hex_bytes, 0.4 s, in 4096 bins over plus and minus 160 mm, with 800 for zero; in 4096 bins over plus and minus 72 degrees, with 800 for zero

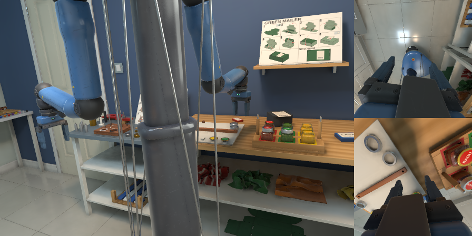R 333 351 1325, 0 100 -1, 71 -1 -70, 61. L -563 339 1014, 0 100 0, 61 0 79, 94. Base. Camera 1284, -2 26 97, 100 7 0

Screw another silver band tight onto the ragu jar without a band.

7103CA7BC80080465E5A2800800800800800800000800800800
